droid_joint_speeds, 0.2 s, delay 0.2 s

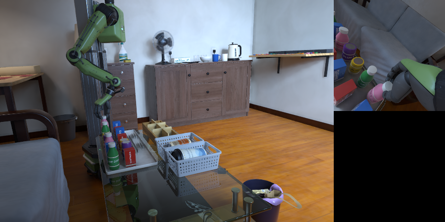R joints -37 25 99 -92 142, 72 -392 562, -4 2 -100, -68 -73 2, 24, tips 16 25 124, 24 64 125, 7 64 126, -10 40 61. Torso joints 637. Base. Camera 593 -1662 903, -10 97 -24, 99 9 -4

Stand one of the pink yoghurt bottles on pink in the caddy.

[-0.24, 0.34, 0.76, -0.33, -0.12, 0.91, 0.000, 0.005, -0.003, 0.004, -0.006, 0.000, -0.002, -0.005, -0.002, 0.000, 0.003, -0.007, -0.001, 0.000, 0.000, 0.00]
